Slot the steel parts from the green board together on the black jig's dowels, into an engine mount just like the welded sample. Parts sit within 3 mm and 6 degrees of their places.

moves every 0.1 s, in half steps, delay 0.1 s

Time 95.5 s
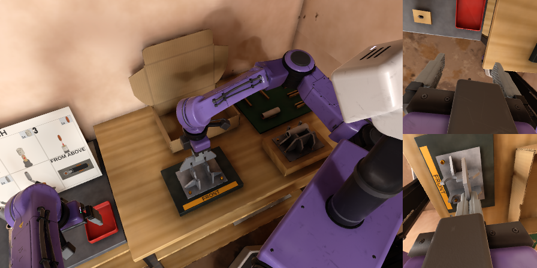C552 R488683368499600500457499590005e562628409 L410676310500599514592495538094e459601238

R502524500
R500526500e496520502
R500526500
R500522500
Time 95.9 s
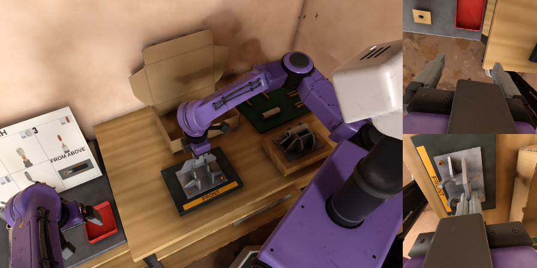C552 R488686368499600500457499590005e562630409 L410676310500599514592495538094e459601238

R502516500
R502514500
R502514498
R500520498
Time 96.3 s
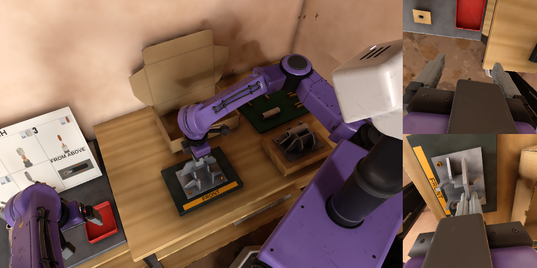C552 R488690368499600500457499590005e561633410 L410676310500599514592495538094e459601238

R500526500
R500528500
R500528500
R502524500e496520500
